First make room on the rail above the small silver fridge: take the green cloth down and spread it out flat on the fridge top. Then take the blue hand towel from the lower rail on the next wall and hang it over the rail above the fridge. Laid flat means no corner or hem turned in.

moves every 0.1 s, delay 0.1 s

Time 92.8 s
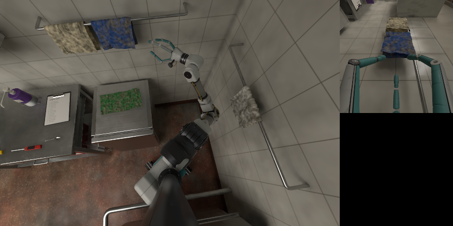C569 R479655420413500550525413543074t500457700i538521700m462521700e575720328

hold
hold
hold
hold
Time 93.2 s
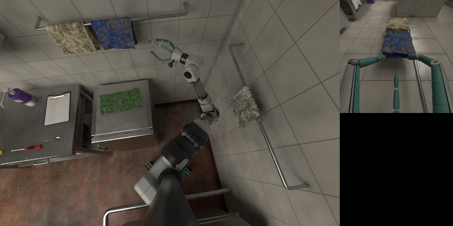C569 R479655420413500550525413543074t500457700i538521700m462521700e575720328

hold
hold
hold
hold
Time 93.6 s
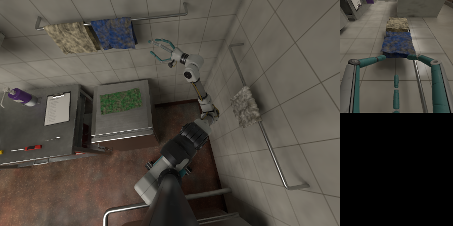C569 R479655420413500550525413543074t500457700i538521700m462521700e575720328

done
